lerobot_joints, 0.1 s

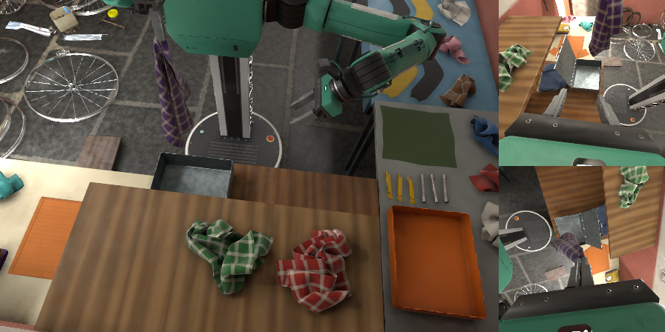R joints 137 23 -85 98 -58 102 -10, 442 -37 730, 26 1 -96, 96 -1 26, 1. L joints 81 77 -58 115 127 -75 -53, 487 289 543, 14 -71 -69, -98 -1 -19, 59. Torso joints 752. Base. Camera 1037 246 1277, -46 -7 -88, -13 99 -1
{"right_j1.pos": 136.6, "right_j2.pos": 23.4, "right_j3.pos": -84.9, "right_j4.pos": 98.3, "right_j5.pos": -58.5, "right_j6.pos": 101.7, "right_j7.pos": -9.6, "right_grip.pos": 1, "left_j1.pos": 80.9, "left_j2.pos": 77.1, "left_j3.pos": -57.6, "left_j4.pos": 115.1, "left_j5.pos": 127.4, "left_j6.pos": -75.0, "left_j7.pos": -53.2, "left_grip.pos": 53, "t1.pos": 752.5, "forward.pos": 0.0, "left.pos": 0.0, "turn_left.pos": 0.0}

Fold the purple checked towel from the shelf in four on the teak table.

{"right_j1.pos": 136.6, "right_j2.pos": 23.4, "right_j3.pos": -84.9, "right_j4.pos": 98.3, "right_j5.pos": -58.5, "right_j6.pos": 101.7, "right_j7.pos": -9.6, "right_grip.pos": 0, "left_j1.pos": 80.9, "left_j2.pos": 77.1, "left_j3.pos": -57.6, "left_j4.pos": 115.1, "left_j5.pos": 127.4, "left_j6.pos": -75.0, "left_j7.pos": -53.1, "left_grip.pos": 53, "t1.pos": 752.5, "forward.pos": 0.0, "left.pos": 0.0, "turn_left.pos": 0.0}
